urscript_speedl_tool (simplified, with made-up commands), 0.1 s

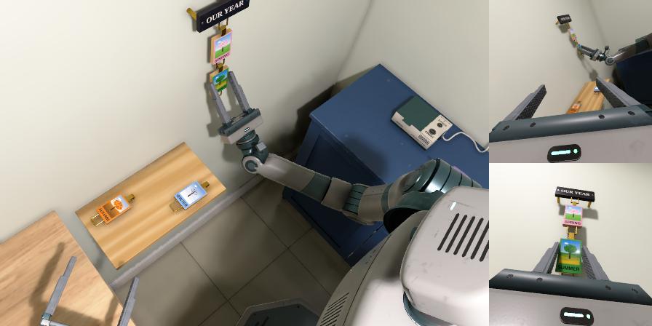R 21 906 762, -45 -72 53, 75 2 66, 57. L -216 926 230, 19 7 98, 91 37 -20, 128. Base. Camera 2062, 8 87 49, 100 -9 0

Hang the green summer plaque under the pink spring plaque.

right: speedl(in_tool([0.002, 0.007, 0.000, 0.00, 0.00, 0.00]), a=5)
right: rq_move(108)
left: speedl(in_tool([0.000, 0.000, 0.000, 0.00, 0.00, 0.00]), a=5)
left: rq_move(0)
set_base([0.000, 0.000, 0.00])
